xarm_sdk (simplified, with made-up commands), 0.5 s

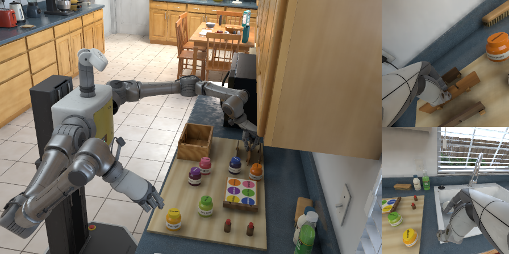R 487 -540 224, 24 44 -86, 88 -47 0, 31, tips 13 18 134, 17 83 135, 7 47 81, -11 43 72. L 789 160 56, 0 0 -100, -100 0 0, 0, tips 17 -43 134, 18 -58 135, 7 -47 79, -11 -44 70. Base. Camera 706 -1369 907, -12 89 -45, 98 16 6
right.set_servo_cartesian([487.4, -540.1, 223.7, 179.9, -30.2, 62.1])
right.set_gripper_position(257)
right.move_thumb(13.2, 17.6, 133.7)
right.move_index(16.6, 83.5, 135.2)
right.move_middle(6.7, 46.8, 80.6)
right.move_ring(-10.6, 43.3, 71.7)
left.set_servo_cartesian([788.9, 159.9, 56.5, 180.0, 0.1, -89.8])
left.set_gripper_position(0)
left.move_thumb(17.3, -43.0, 134.1)
left.move_index(17.7, -57.8, 135.3)
left.move_middle(6.8, -47.2, 79.1)
left.move_ring(-10.9, -43.6, 70.3)
base.move(0.0, 0.0, 0.0)

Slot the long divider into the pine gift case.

right.set_gripper_position(255)
right.move_thumb(13.4, 17.7, 133.5)
right.move_index(16.7, 83.5, 135.0)
right.move_middle(6.7, 46.1, 80.2)
right.move_ring(-10.6, 43.3, 71.8)
left.set_servo_cartesian([789.2, 159.5, 91.5, 180.0, 0.1, -89.8])
left.set_gripper_position(3)
left.move_thumb(22.3, -79.9, 113.0)
left.move_index(25.8, -21.5, 112.9)
left.move_middle(6.9, -47.3, 72.4)
left.move_ring(-10.8, -43.6, 64.2)
base.move(0.0, -0.1, 0.0)
